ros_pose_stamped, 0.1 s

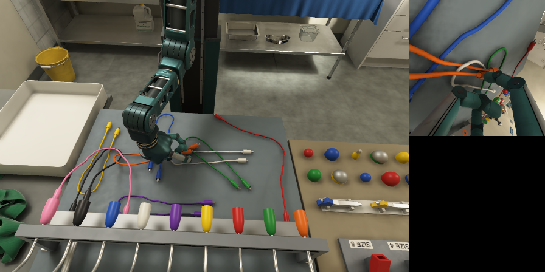R 365 2 882, -26 62 -75, -29 69 67, 35, tips 0 30 106, 20 12 152, -21 12 152. Base. Camera 780 68 1526, -61 0 -79, -3 100 3
pose: {position: {x: 0.3648, y: 0.0023, z: 0.8825}, orientation: {x: 0.184, y: -0.916, z: -0.350, w: 0.070}}
gripper: {position: 0.0347}
thumb: {thumb_x: 0.0000, thumb_y: 0.0295, thumb_z: 0.1065}
index: {index_x: 0.0201, index_y: 0.0116, index_z: 0.1524}
middle: {middle_x: -0.0210, middle_y: 0.0121, middle_z: 0.1522}
base: {forward: 0.0000, left: 0.0000, turn_left: 0.000}

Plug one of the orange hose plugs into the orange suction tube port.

pose: {position: {x: 0.3559, y: -0.0013, z: 0.8739}, orientation: {x: 0.182, y: -0.916, z: -0.351, w: 0.071}}
gripper: {position: 0.0351}
thumb: {thumb_x: 0.0000, thumb_y: 0.0295, thumb_z: 0.1067}
index: {index_x: 0.0202, index_y: 0.0117, index_z: 0.1523}
middle: {middle_x: -0.0208, middle_y: 0.0118, middle_z: 0.1521}
base: {forward: -0.0001, left: 0.0000, turn_left: 0.000}
